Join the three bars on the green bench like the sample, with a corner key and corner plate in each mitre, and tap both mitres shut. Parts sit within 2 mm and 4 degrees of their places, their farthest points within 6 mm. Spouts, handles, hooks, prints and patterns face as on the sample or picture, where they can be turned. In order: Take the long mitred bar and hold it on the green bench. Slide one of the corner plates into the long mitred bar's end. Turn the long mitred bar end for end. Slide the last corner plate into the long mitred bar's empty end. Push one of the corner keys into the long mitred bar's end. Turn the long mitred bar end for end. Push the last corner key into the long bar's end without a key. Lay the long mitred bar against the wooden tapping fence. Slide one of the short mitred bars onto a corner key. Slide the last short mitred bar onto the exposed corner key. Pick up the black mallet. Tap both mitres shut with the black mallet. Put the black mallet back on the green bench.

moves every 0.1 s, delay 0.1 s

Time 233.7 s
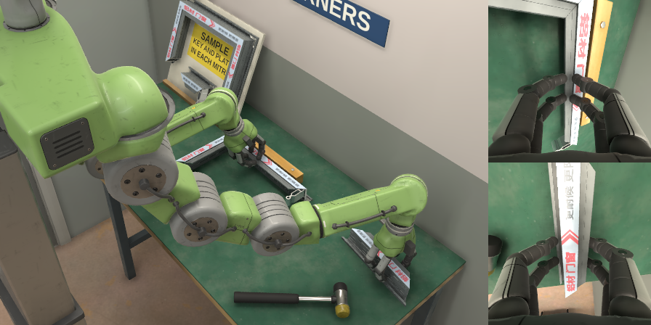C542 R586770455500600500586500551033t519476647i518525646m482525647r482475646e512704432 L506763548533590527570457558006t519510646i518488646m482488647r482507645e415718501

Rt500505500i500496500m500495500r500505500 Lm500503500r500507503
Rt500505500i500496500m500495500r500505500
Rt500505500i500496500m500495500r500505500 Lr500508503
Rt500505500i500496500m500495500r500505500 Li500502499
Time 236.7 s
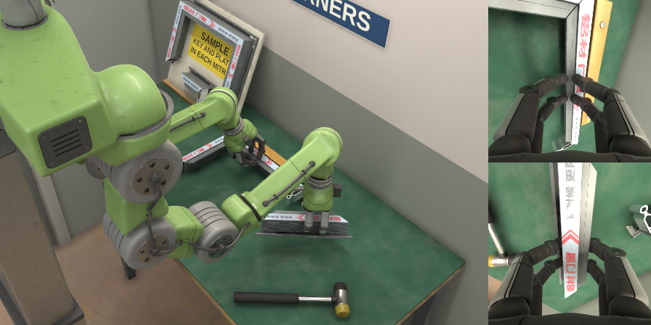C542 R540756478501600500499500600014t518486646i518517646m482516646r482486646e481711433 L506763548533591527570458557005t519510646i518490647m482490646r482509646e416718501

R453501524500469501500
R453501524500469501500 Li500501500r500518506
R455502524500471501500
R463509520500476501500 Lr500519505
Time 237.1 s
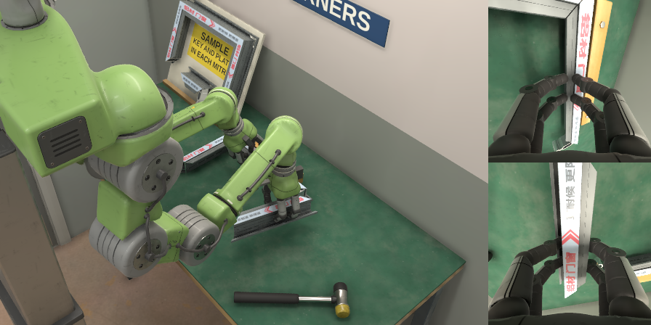C542 R520756489501600500455500589014t518486646i518517646m482516646r482486646e472711432 L506763548533590527570457557004t519510646i518490647m482490647r482509646e416718501

R473516515500482501500 Li500500499
R486524508500490501500e494504497 Le501501501
R495527503 Lr500519505
R500522500 Lm500500499
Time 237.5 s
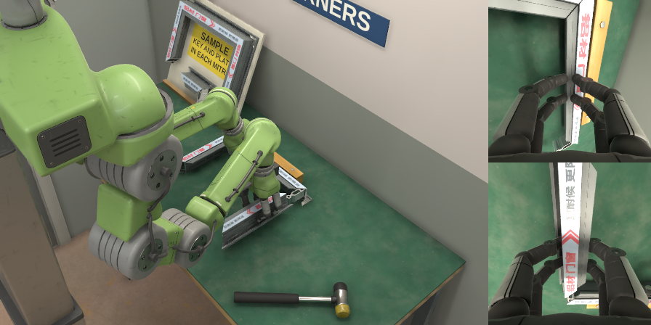C542 R510764494500600500436500577014t518486646i518517646m482516646r482486646e468713431 L506763548533590526570457557005t519510646i518490646m482490647r482509646e416719501

R501515500 Lr500520505
R500511500 Li500500501
R500508500
R500504500 Lr500521506
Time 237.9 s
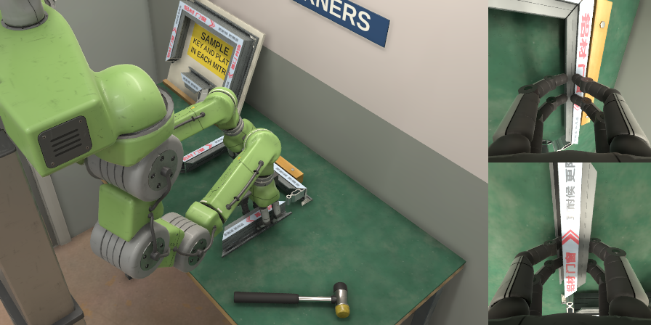C542 R510770494500600501436500577014t518486646i518517646m482516646r482486646e467715431 L506763548533590526570457557005t519510646i518489646m482490646r482509646e415719501

hold
Rt500525487i499464479m499463479 Lm500500501
hold
hold
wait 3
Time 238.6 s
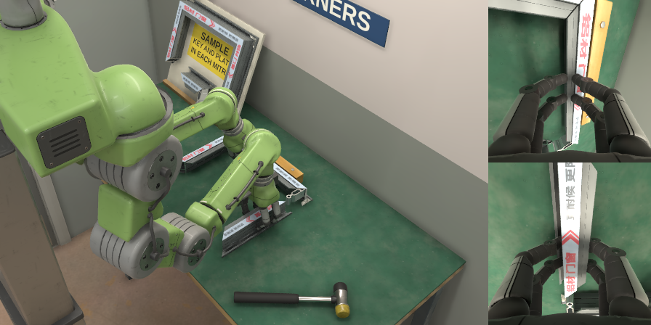C542 R510770494500600501436499577014t519486646i518517646m482516646r482486646e467715431 L506763548533590527570457557005t519510646i518489647m482489647r482510646e415719501

Lr500521506
hold
R502504501500499500500 L501504502
R505503504 L500507501
R508503506 L500511500r500521505
R509503506 L501514501
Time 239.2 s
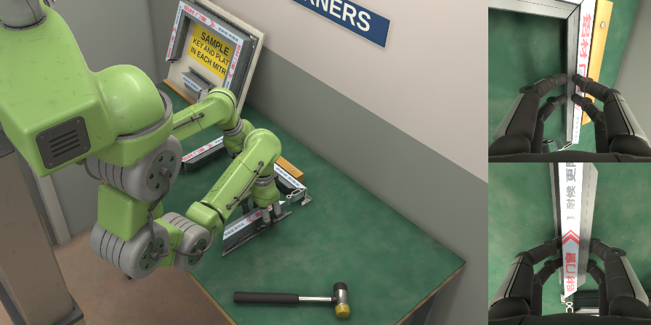C542 R511770495500600501436499576014t519486646i518517646m482516646r482486646e468715432 L505763548534590527570457557005t519511646i518490647m482489647r482511647e415719501

R508503505 L501515502
R507503505 L501515502
R507503505 L502513502t499499501
R506503505 L502508503t499500500i500501499m500501499r500513504
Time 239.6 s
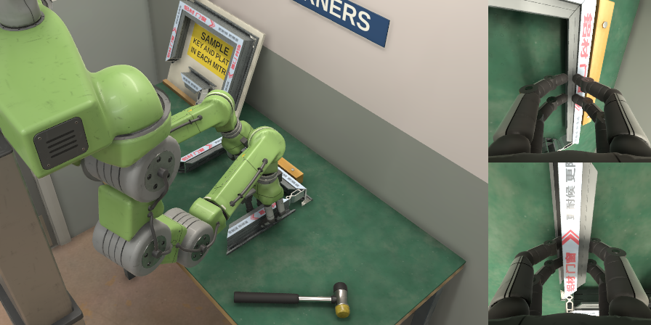C542 R513770496500600501435499576014t519486646i518517646m482516646r482486646e470715434 L505763548535589528569455557006t519511646i518490647m482489647r482512646e414719501

R505503504 L503504503t500497499i500506498m500506498r500497500
L503502503t500493497i500511495m500511495r500489496
L503501503t500493497r500489496
R504503503t499525486i500465480 L502501502t500496499i500506498m500506498r500494498
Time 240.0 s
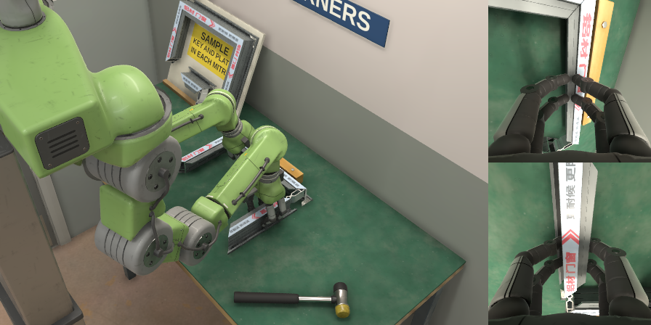C542 R514770497500600501436499576014t519486646i518517645m482516646r482486646e470715434 L505763548534590527570457557001t519510646i518493645m482493645r482509646e415719501

L502500502t500503502i500495502m500496502r500504502
R505503504 L502500502
L502500502m500496501
L501500501i500497501m500497501
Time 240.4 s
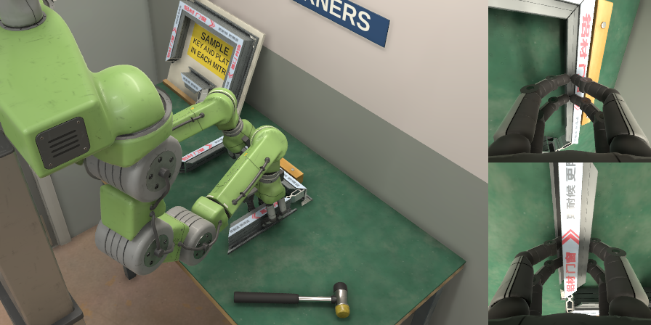C542 R514770497500600501436499577014t519486646i518517645m482516646r482486646e470715435 L506762548533590527570457557002t519510646i518491646m482492646r482509646e415719501

L501499501i500499500m500497501r500501500
R506503504 Lm500499500
R506503505 L502500502
R508503506
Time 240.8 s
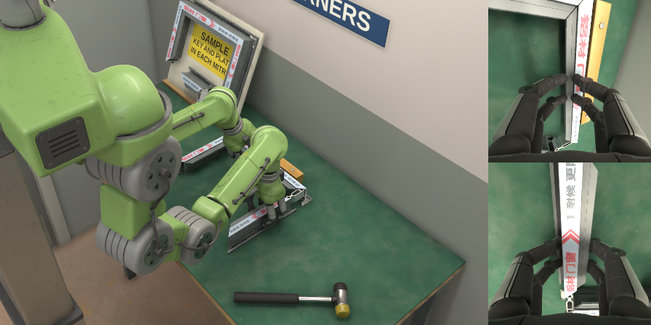C542 R514770497499600501436499576014t519487646i518517645m482516646r482486646e470715435 L506762548533590527570457557005t519510647i518489646m482489647r482510647e416719501

R508503507
hold
Li500501500
L502502502
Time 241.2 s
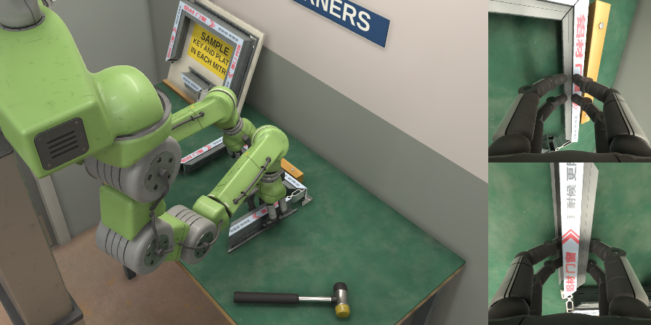C542 R514770497499600500436499577014t519487646i518517645m482516646r482485646e471714435 L505761548533590527570457557006t519510647i518489646m482489646r482511647e416718502

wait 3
L503503503i500502500
L504504504
L505504504
hold
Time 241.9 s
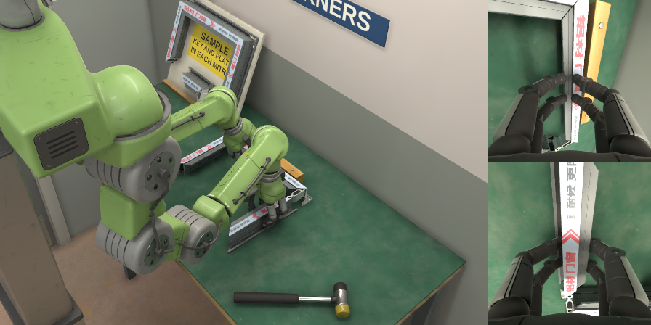C542 R514770497499600500436499577014t519487646i518517645m482516646r482485646e471714435 L506762548533590527570457557006t519510647i518488647m482489646r482511647e416718502

L504504504m500501500
Li500504499
hold
R507503507 L504506504
R509503508 L503510503
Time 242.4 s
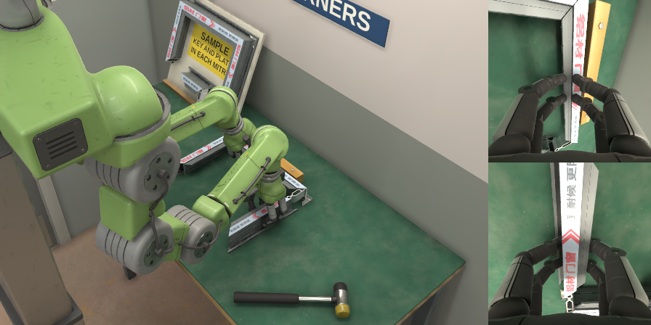C542 R514770497499600500436499577014t519487646i518517645m482516646r482485646e471714435 L506762548533591527570458557006t519510647i518488647m482489647r482511647e416718502

R510503509 L502515503i500505500m500502500
R512502510 L503518504i500504500
R513503511 L504520504
Lm500498501
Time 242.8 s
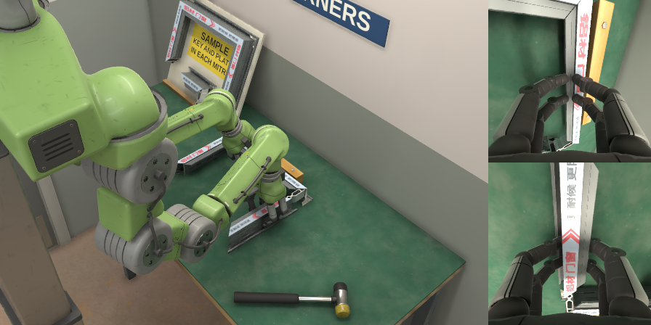C542 R514770497499600500436499577014t519487646i518517645m482516646r482485646e472714437 L505763547534590528569456557003t519510647i518491645m482492646r482512646e416719502

Li500501502m500498502
Li500500502m500497502r500497501
hold
Li500500502m500498501r500496501
Li500499502m500499500
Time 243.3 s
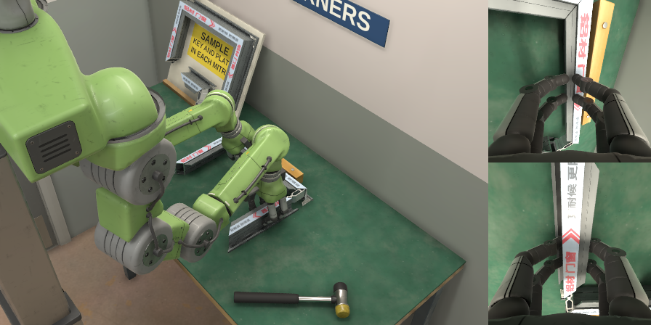C542 R515770498499600500436499577014t519487646i518517645m482515646r482485646e472714437 L505763547535589528569455557004t519510647i518491645m482488648r482512646e416719501

hold
L505519505i500499503
R510502508 L504519504i500499503r500496501
R506502505 L503519503i500499503m500501499
R503503502500499499500 L502519503
R499503499 Li500498503m500502499
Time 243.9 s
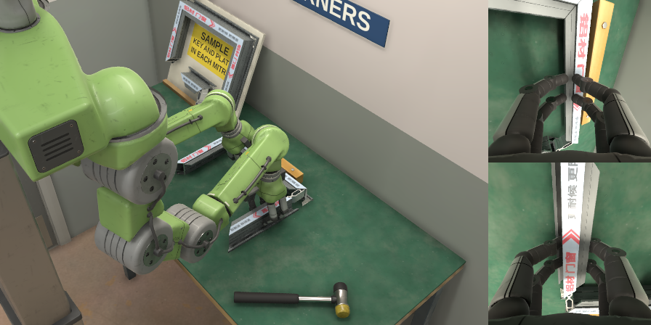C542 R515770498500600501436499577014t519487646i518517646m482515646r482485646e472714437 L505763548535590528569455557004t519511647i518490646m482488647r482511646e415719501

R495503496500498500500
R492503494500496500500
R491503494499496501500 Lm500502499r500497501
R492503494499496501500
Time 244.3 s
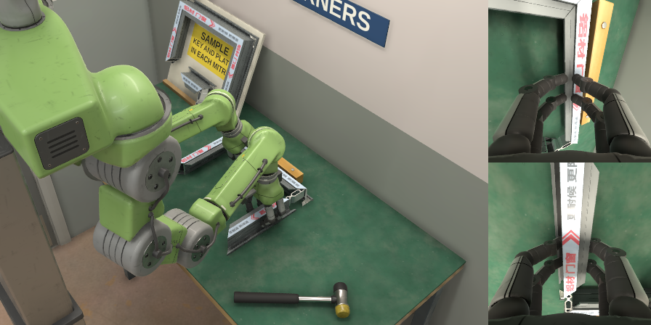C542 R512770496501600501433500575014t518487646i518517645m482516646r482485646e469715434 L505763548535590528569456558005t519511647i518489646m482488647r482510646e415719501

R495503496 Lm500503499
Li500504500r500498502
R501503500500499500500 Li500505499
Li500506498m500505499r500499502
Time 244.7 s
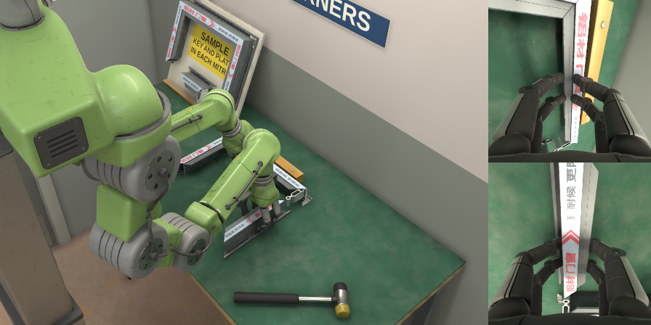C542 R510770494500600501431500572014t518487646i518517645m482516646r482485646e467715431 L506763548536589527569455557010t519511647i518485650m482487647r482509645e414719501

Li500507497
Li500508497m500505499r500499503
Li500508497m500505499
Li500508496m500506499r500499503
Li500509496
R505503503499501501500 Li500509496r500499503
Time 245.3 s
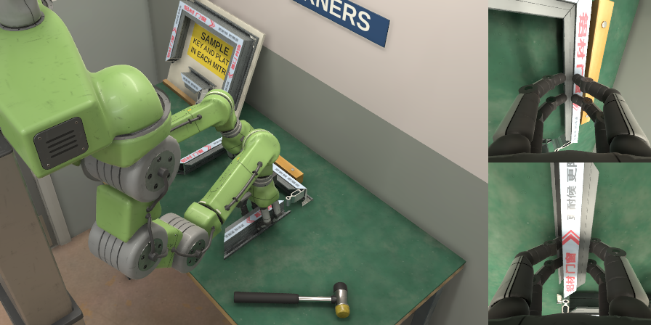C542 R510770494500600501431500572014t518487646i518517645m482516646r482485646e467715431 L505763548536589527569455557008t519511647i518487648m482489647r482510646e414719501

R509503505499502501500 Li500509496
R511503507 Li500509496r500499503
R509503507500501500500 L502518502i500509496m500505498
R508503506 L502513502t500499499
